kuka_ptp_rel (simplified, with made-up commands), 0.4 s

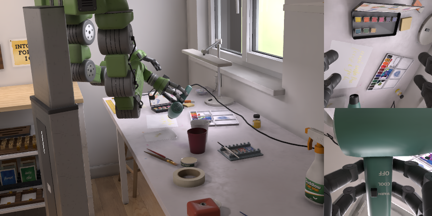R joints -54 7 25 84 67 138 72, 491 16 153, 63 -55 -56, 27 82 -50, 29, tips 18 -22 146, 18 23 146, -18 23 146, -18 -22 146. L joints 37 -3 62 70 149 151 -89, 517 381 208, 43 -27 -86, 89 -3 45, 109, tips 19 63 147, 18 -62 147, -18 -63 146, -18 63 147. Torso joints 652. Base. Camera -527 -1574 649, 48 84 -27, 86 -51 -5

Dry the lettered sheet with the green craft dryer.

R: PTP_REL {A1 -0.27, A2 3.64, A3 -1.48, A4 -3.47, A5 0.87, A6 -0.83, A7 1.92}
R: GRIP(14.2)
L: GRIP(109.0)
